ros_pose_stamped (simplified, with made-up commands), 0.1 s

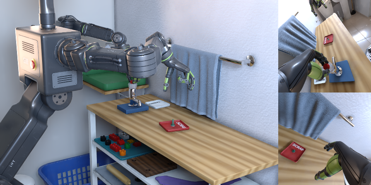R 420 -351 222, -1 1 -100, 94 -33 -1, 93, tips 15 -7 124, 24 101 125, 7 101 126, -10 40 66, -22 39 60. L 488 67 157, 1 1 -100, -20 98 1, 16, tips 16 -32 124, 24 -62 126, 7 -62 126, -10 -43 56, -22 -42 51. Base. Camera -691 -1605 681, 57 78 -28, 81 -59 0
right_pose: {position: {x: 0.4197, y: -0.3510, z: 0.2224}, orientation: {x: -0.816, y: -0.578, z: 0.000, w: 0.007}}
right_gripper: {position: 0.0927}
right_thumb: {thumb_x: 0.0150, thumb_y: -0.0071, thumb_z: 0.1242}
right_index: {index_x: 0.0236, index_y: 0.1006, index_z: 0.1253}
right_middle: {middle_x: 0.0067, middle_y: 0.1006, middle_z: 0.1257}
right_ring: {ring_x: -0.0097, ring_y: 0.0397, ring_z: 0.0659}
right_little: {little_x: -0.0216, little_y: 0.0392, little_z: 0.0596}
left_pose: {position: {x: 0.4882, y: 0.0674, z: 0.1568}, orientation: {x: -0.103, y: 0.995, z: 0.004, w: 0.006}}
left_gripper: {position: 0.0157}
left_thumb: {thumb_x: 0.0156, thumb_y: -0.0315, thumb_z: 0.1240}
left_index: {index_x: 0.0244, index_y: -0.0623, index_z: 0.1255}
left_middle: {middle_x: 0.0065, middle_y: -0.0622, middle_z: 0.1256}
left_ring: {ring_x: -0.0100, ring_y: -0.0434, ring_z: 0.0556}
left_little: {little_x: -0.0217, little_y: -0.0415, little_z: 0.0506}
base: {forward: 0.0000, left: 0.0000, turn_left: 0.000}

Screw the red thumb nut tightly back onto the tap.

right_pose: {position: {x: 0.4196, y: -0.3515, z: 0.2224}, orientation: {x: -0.816, y: -0.578, z: 0.000, w: 0.007}}
right_gripper: {position: 0.0921}
right_thumb: {thumb_x: 0.0153, thumb_y: -0.0068, thumb_z: 0.1244}
right_index: {index_x: 0.0239, index_y: 0.1010, index_z: 0.1254}
right_middle: {middle_x: 0.0067, middle_y: 0.1008, middle_z: 0.1257}
right_ring: {ring_x: -0.0098, ring_y: 0.0399, ring_z: 0.0652}
right_little: {little_x: -0.0211, little_y: 0.0392, little_z: 0.0598}
left_pose: {position: {x: 0.4880, y: 0.0680, z: 0.1550}, orientation: {x: 0.090, y: 0.996, z: 0.008, w: 0.003}}
left_gripper: {position: 0.0009}
left_thumb: {thumb_x: 0.0160, thumb_y: -0.0455, thumb_z: 0.1196}
left_index: {index_x: 0.0229, index_y: -0.0555, index_z: 0.1234}
left_middle: {middle_x: 0.0061, middle_y: -0.0547, middle_z: 0.1226}
left_ring: {ring_x: -0.0103, ring_y: -0.0428, ring_z: 0.0556}
left_little: {little_x: -0.0212, little_y: -0.0411, little_z: 0.0515}
base: {forward: 0.0000, left: 0.0001, turn_left: 0.000}
